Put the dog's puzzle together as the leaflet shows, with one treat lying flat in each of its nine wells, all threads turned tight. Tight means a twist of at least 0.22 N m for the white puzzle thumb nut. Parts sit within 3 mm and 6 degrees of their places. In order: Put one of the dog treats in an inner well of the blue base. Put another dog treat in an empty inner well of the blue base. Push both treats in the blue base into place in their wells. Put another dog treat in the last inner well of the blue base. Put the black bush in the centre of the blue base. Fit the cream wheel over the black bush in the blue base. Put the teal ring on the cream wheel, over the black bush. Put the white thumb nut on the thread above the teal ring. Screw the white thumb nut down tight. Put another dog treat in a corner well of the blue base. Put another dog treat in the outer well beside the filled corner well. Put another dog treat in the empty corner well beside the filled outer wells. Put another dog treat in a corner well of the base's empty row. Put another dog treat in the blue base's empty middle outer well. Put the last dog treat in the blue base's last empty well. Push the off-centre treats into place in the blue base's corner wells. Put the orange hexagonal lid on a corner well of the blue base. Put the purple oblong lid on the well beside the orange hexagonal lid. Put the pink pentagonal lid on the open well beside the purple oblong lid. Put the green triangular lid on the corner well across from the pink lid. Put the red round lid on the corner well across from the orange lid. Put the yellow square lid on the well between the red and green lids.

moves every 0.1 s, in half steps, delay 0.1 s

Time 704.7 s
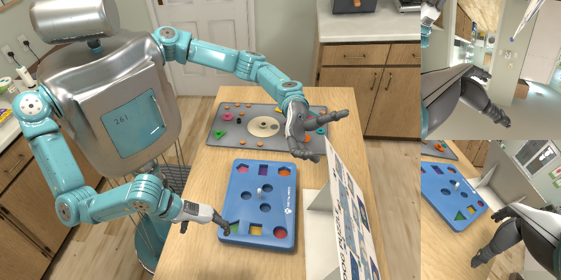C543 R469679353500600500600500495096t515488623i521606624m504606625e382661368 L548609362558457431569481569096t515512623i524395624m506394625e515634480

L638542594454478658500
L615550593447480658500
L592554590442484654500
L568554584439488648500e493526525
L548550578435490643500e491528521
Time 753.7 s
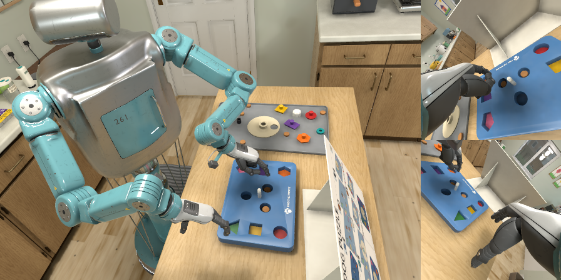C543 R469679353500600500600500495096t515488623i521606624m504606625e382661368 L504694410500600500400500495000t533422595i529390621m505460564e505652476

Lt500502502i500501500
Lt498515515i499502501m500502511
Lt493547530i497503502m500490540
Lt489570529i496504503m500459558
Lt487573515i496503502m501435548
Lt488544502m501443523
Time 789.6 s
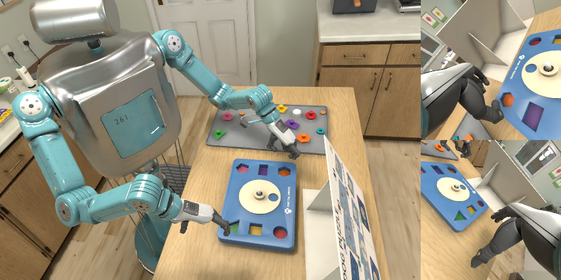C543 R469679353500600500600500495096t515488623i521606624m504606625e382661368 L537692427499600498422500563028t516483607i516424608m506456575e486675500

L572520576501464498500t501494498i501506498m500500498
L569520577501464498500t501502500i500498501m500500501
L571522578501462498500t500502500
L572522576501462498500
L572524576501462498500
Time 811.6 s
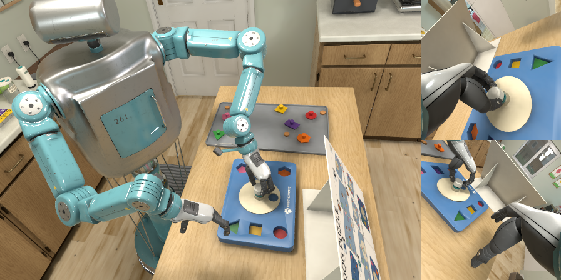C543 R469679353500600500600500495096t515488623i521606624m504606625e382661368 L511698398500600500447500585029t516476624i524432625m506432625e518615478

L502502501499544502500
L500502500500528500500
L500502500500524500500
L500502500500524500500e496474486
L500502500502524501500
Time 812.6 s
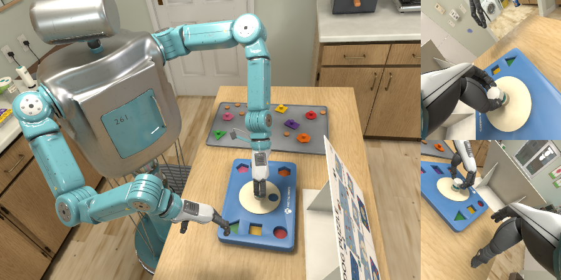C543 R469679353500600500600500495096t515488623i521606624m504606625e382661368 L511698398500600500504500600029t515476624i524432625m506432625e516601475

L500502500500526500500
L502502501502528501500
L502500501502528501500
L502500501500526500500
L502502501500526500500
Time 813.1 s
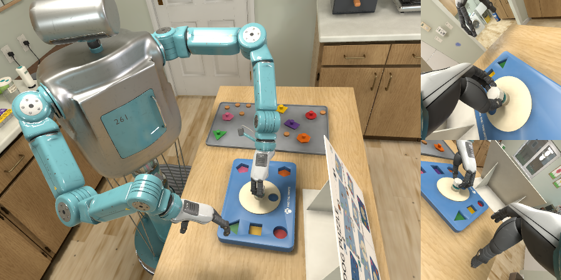C543 R469679353500600500600500495096t515488623i521606624m504606625e382661368 L511698398500600500527500596029t515476624i524432625m506432625e519613482

L502500501500526500500
L502500501500528500500
L503502500501550498500
L503502500500578500500e482538452
L502500501499574502500
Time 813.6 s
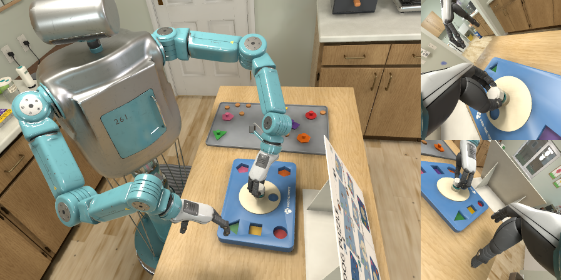C543 R469679353500600500600500495096t515488623i521606624m504606625e382661368 L511698398500600500559500581029t515476624i524432625m506432625e518622482

L500500500500540500500
hold
hold
hold
L500500500500500500500t501476493i498513496m500511496
Lt500492498i499504499m500504499
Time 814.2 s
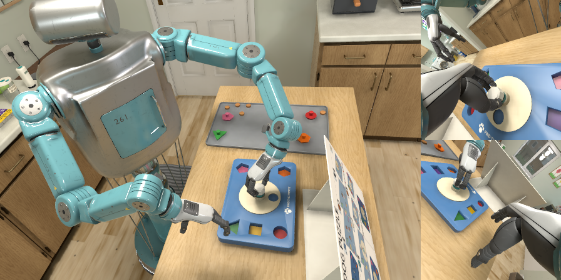C543 R469679353500600500600500495096t515488623i521606624m504606625e382661368 L511698398500600500578500563029t515476624i524432625m506432625e515625475

Lt500501500i500499500m500499500
Lt500501500i500499500m500499500
Lt500501500i500498500m500498500
Lt500502500i500498500m500498500
Lt500505500i500495500m500494500
Lt500505500i500495500m500494500
Lt500503500m500496500
Lm500499500
L500500500500494500500
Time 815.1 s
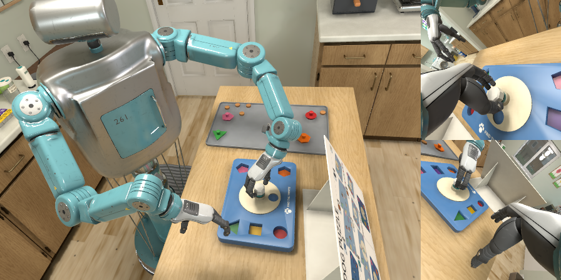C543 R469679353500600500600500495096t515488623i521606624m504606625e382661368 L511698398500600500578500563044t515483624i524424626m506424625e515625475

L500500500500460500500
L503502500501424498500
L502500501500424500500e517456539
L497498500497444500500
L498498499499456502500
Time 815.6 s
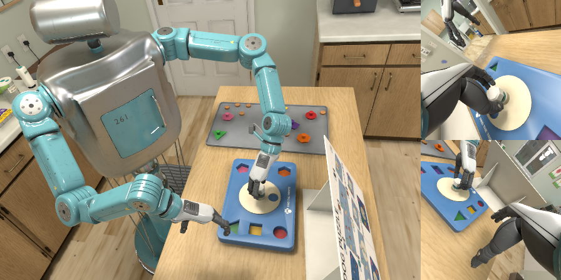C543 R469679353500600500600500495096t515488623i521606624m504606625e382661368 L511699399500600501547499589044t515483624i524424626m506424625e518620482

L498500499500460500500
L498500499500460500500
L500500500500464500500
L502498501500470500500e485446465
L499500502502476501500
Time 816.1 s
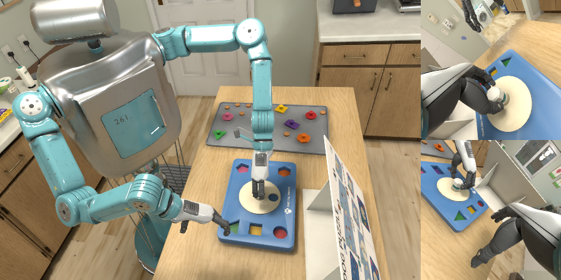C543 R469679353500600500600500495096t515488623i521606624m504606625e382662368 L511699398501600500511500599044t515483624i524424626m506424625e517605477

L497502500500478503500
L503500500500476500500
L503498500500476500500
L501498498500478500500
L501500498500478500500
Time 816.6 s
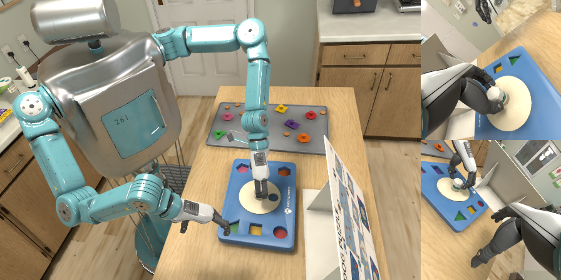C543 R469679353500600500600500495096t515488623i521606624m504606625e382662368 L511698398500600500490500599044t515483624i524424626m506424625e518609481

L500502500498478499500
L502500501498478499500
L500500500500464500500
L500500500502430501500e494528482
L498500499500402500500
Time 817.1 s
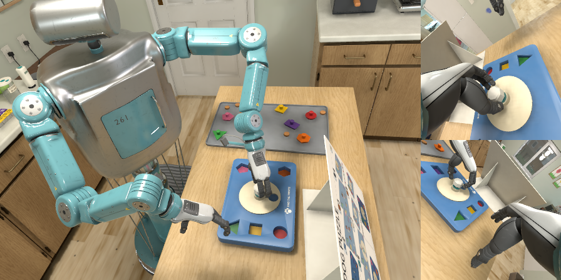C543 R469679353500600500600500495096t515488623i521606624m504606625e382662368 L511698398500600500466500594044t515483624i524424626m506424625e519614483

L500500497500392497500e480530440
L498502499501392498500
L501500498501392498500e465524420
L500500500501392498500
L497500500501392498500e454528424
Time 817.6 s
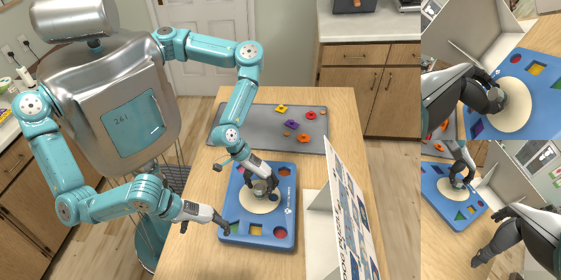C543 R469679353500600500600500495096t515488623i521606624m504606625e382661368 L512698398500600500404500527044t515483624i524424626m506424625e513622468

L497502500500390500500e450522426
L500502500502390501500
L498500499503412500500
L496500502503454500500
hold
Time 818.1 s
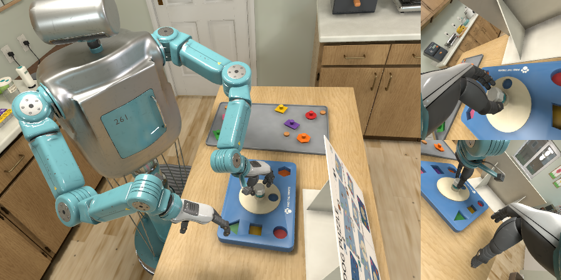C543 R469679353500600500600500495096t515488623i521606624m504606625e382661368 L511699398500600500422500437044t515483624i524424626m506424625e501629451

hold
hold
Lt500497500i500503500m500502500
Lt500495500i500506500m500505500
Lt500495500
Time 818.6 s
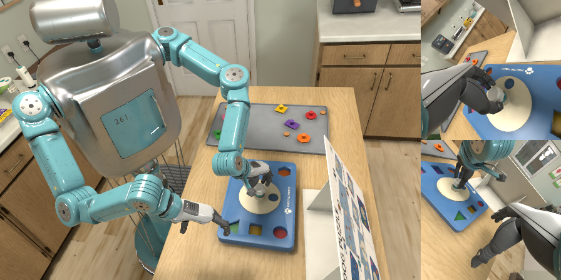C543 R469679353500600500600500495096t515488623i521606624m504606625e382661368 L511698398500600500426500433042t515482624i524425626m506425625e500630450

Lt500495500i500506500m500505500
Lt500499500i500506500m500505500
Lt500501500i499502500m500505500
Lt500499500i499502500m500501500
Lt501487497i499507498m500504498
Lt502474493i499513496m500509496
Lt503466488i498517494m500514494
L500500500500504500500t503468489
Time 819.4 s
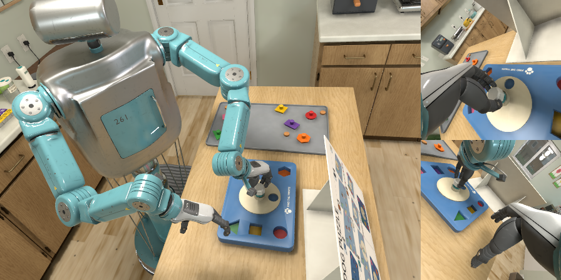C543 R469679353500600500600500495096t515488623i521606624m504606625e382661368 L511698398500600500425500433031t515477624i524432626m506432625e500630450

L501500498498540499500t503468489i497517495m499514495e522484520
L501500498498582499500
L503500500500604500500
L502500501502608501500e549466566
L500500500500608500500
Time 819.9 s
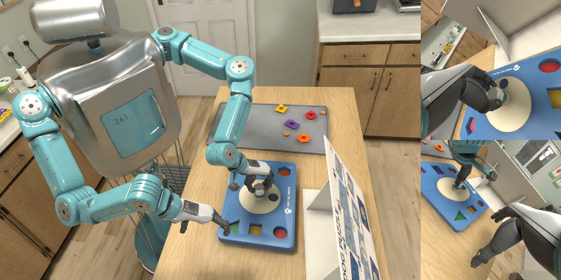C543 R469679353500600500600500495096t515488623i521606624m504606625e382661368 L511699398500600500403500477029t515476624i524432625m505432625e507626457

L500500500499608502500e543468577
L502500501500608503500
L502500501502610501500e529472572
L500500500500610500500
L499502502499604502500e513464544
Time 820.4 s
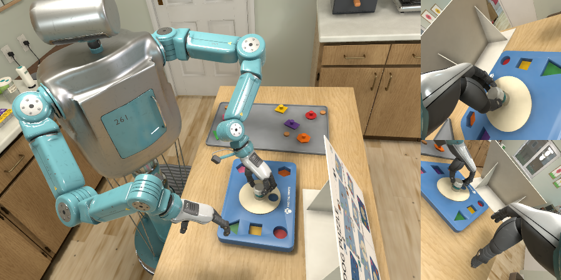C543 R469679353500600500600500495096t515488623i521606624m504606625e382661368 L511699398500600501427499569029t516476624i524432625m505432625e517618476

L502500501499576502500
L502500501499542502500
L502500501500524500500
L502500501500520500500
L500500500500520500500
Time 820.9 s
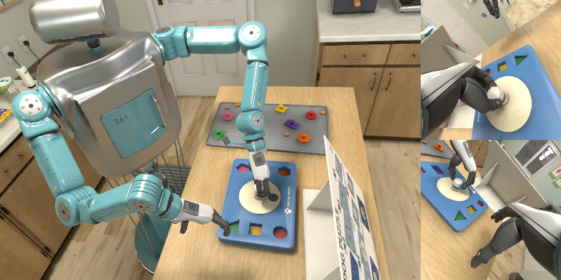C543 R469679353500600500600500495096t515488623i521606624m504606625e382661368 L511699398500600500479500598029t516476624i524432626m505432625e518611482

L500500500502520501500
L500500500502520501500
L499502502500520500500
L502500501500520500500
L502500501501520498500e491480477
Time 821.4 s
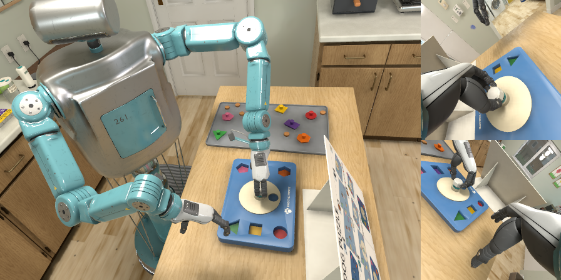C543 R469679353500600500600500495096t515488623i521606624m504606625e382661368 L511699398500600500498500600029t516476624i524432626m505432625e517605478

L501500498501522498500
L500500500500528500500
L500500500500536500500
L500500500500542500500e509582536
L502500501500542500500
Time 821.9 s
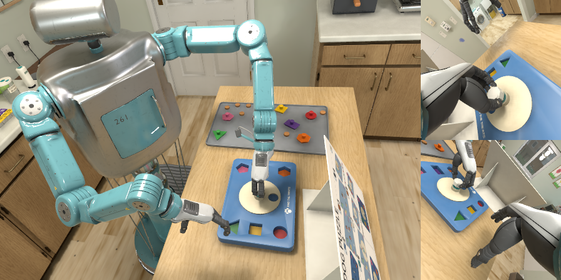C543 R469679353500600500600500495096t515488623i521606624m504606625e382661368 L511699398500600500521500598029t516476624i524432626m505432625e518611481

L502500501500542500500e496560505
L502500501500562500500
L502500501500584500500
L500500500499570502500
L500500500500534500500
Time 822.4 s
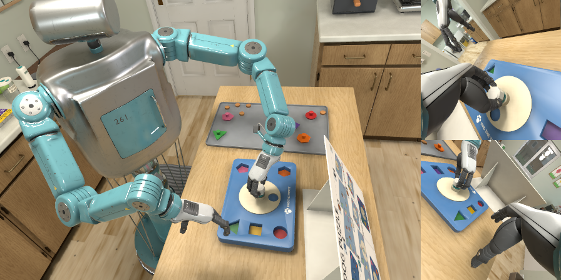C543 R469679353500600500600500495096t515488623i521606624m504606625e382661368 L511699398500600500568500574029t516476624i524432626m505432625e516627479

Lt501469489i497518494
hold
hold
Lt500479494i498512497m501509497
Lt500495499i500503499m500502499
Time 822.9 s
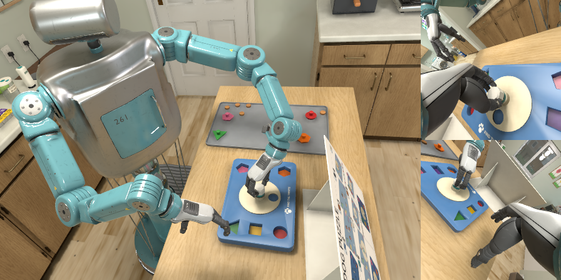C543 R469679353500600500600500495096t515488623i521606624m504606625e382661368 L511699398500600500578500563029t516476624i524432626m505432625e515628475

Lt500501500i500499500m500499500
Lt500501500i500499500m499499500
Lt500501500i500498500m500498500
Lt500502500i500498500m500498500
Lt500506500i500493500m500493500
Lt499505500i499495500m501494500
Lt499503500m501496500
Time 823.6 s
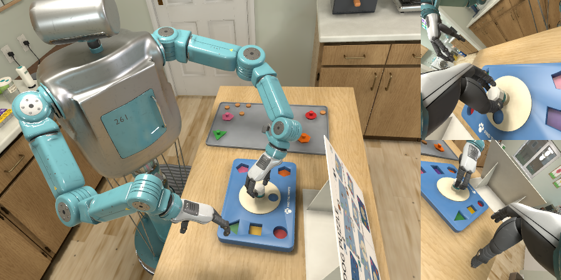C543 R469679353500600500600500495096t515488623i521606624m504606625e382661368 L511699398500600500578500563041t516481624i524425626m505426625e515628475

hold
L500500500500488500500t500499500
L500500500500452500500
L502500501501422498500i500501500
L499500502498426499500e517456542
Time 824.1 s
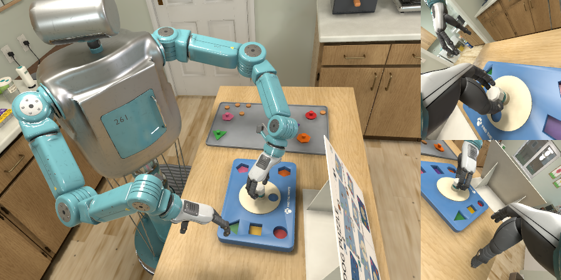C543 R469679353500600500600500495096t515488623i521606624m504606625e382661368 L511699398500600501562499579044t515482624i524424626m506424625e516627479

L497500500497444500500
L498500499499454502500
L501500498499454502500e502450494
L500498500500456500500
L499498502502458501500e497454482
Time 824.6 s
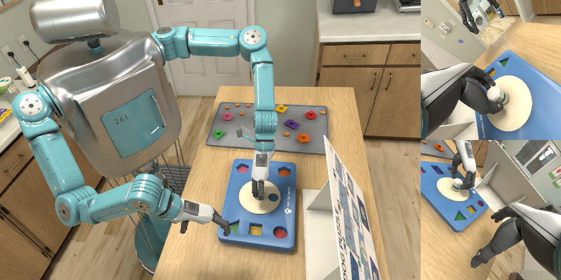C543 R469679353500600500600500495096t515488623i521606624m504606625e382661368 L511699398501600500516500599043t515482624i524425626m506424625e519616484

L497500500502460501500
L500500500500460500500
L501500498498460499500
L501500498498458499500
L501500498500442500500e498530499
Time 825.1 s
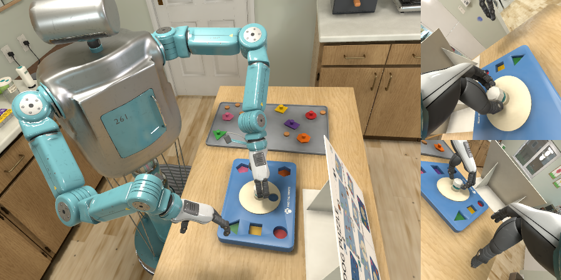C543 R469679353500600500600500495096t515488623i521606624m504606625e382661368 L511699398500600500480500598043t515482624i524425626m506424625e519614484

L501500498500416500500
L501500498500398500500e485536455
L501500498498392499500
L498500499498390499500e471526422
L497502500500390500500
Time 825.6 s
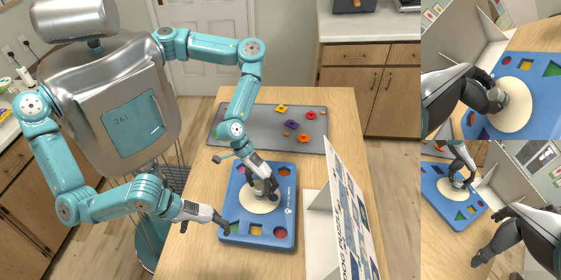C543 R469679353500600500600500495096t515488623i521606624m504606625e382661368 L511699398500600500414500551043t515482624i524425626m506424625e516623477

L500500500503390500500
L500500500503392500500e451528421
L497502500503392500500
L497502500500392500500
L496502502500420500500
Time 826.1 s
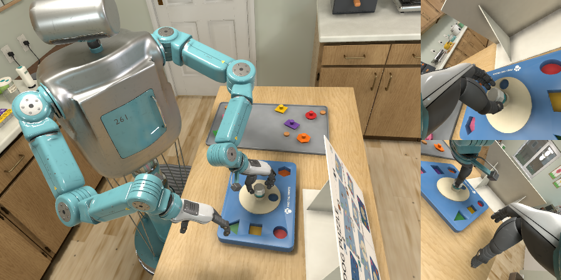C543 R469679353500600500600500495096t515488623i521606624m504606625e382661368 L512699398500600500411500455043t515482624i524425626m506424625e505630457

L497500500503462500500
hold
L500500500500500500500
hold
hold
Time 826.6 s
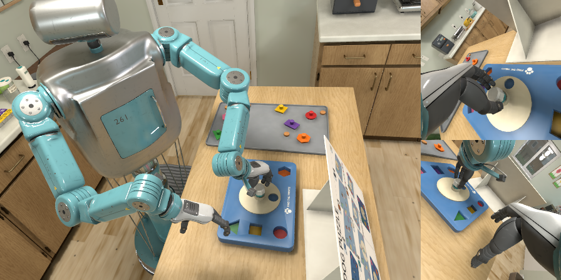C543 R469679353500600500600500495096t515488623i521606624m504606625e382661368 L511699398500600500426500433043t515482624i524425626m506424625e499633451

Lt500497500i500505500m500503500
Lt500495500i500506500m500505500
Li500506500
Lt500496500i500507500m500505500
Lt500501500i500502500m500505500
Lm500505500
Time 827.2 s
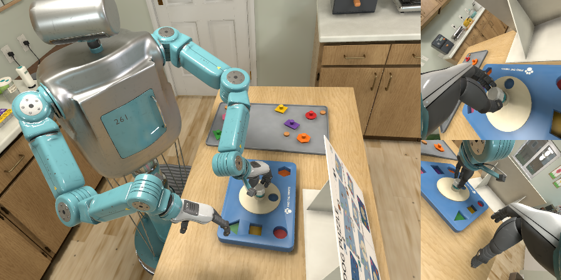C543 R469679353500600500600500495096t515488623i521606624m504606625e382661368 L511699398500600500426500433034t515479625i524431626m506430625e499633451

Lt500499500i500504499m501500500
Lt501485497i499510498m500504498
Lt502474493i498515496m500510496
Lt503471491i498516495m499512495
L500500500500510500500t503471491i498517495m499513495
L500500500500548500500t503471491i498518495e527482524
L501500498500588500500m500513495
L500500500500606500500t503470490i497518494
